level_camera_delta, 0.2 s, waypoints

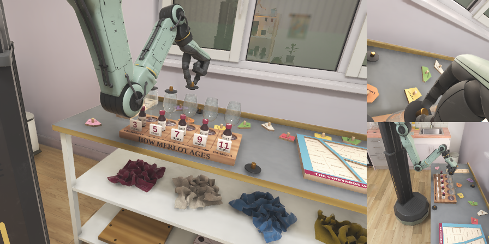R 57 198 938, 1 100 0, 86 0 51, 4, tips 19 38 148, 22 68 150, 8 55 76, -13 51 67. Base. Camera 436, 3 38 93, 100 -8 0

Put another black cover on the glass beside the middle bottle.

R500512501499500500496t501511496i502489496m500500500r500499500 B500500500
